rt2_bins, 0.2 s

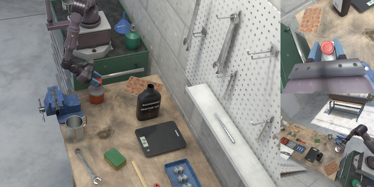R 345 -51 139, 34 77 -55, 92 -39 2, 39. Camera 1670 -395 1460, -64 28 -72, 34 94 7

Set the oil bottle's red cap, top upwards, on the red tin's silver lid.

0 130 122 122 137 129 127 172
